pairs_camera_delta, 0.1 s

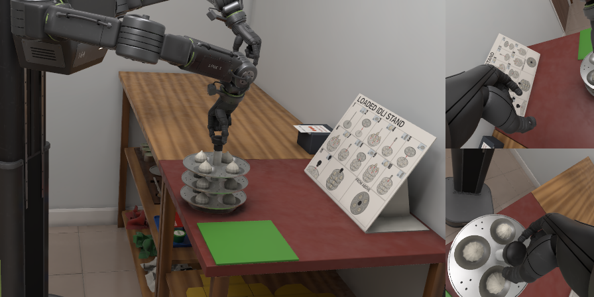R -11 -27 1606, 3 99 11, -49 -8 87, 30, tips 13 10 104, 13 69 105, 5 36 62, -8 34 55, -18 33 50. L 65 -243 1756, -10 94 33, -86 -25 44, 25, tips 12 -13 104, 13 -65 105, 5 -37 62, -8 -34 56, -18 -33 50. Base. Camera 703, 9 -94 -33

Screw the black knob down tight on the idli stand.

R: position x=-1 y=+0 z=+0 rotation rx=+3.5 ry=-34.7 rz=-12.3 grip=+1 thumb thumb_x=+0 thumb_y=+0 thumb_z=+0 index index_x=+0 index_y=+0 index_z=+0 middle middle_x=+0 middle_y=+0 middle_z=+0 little little_x=+0 little_y=+0 little_z=+0 | L: position x=+0 y=+0 z=+0 grip=+1 thumb thumb_x=+0 thumb_y=+0 thumb_z=+0 index index_x=+0 index_y=+1 index_z=+0 middle middle_x=+0 middle_y=+0 middle_z=+0 ring ring_x=+0 ring_y=+0 ring_z=-1 little little_x=+0 little_y=+0 little_z=+0
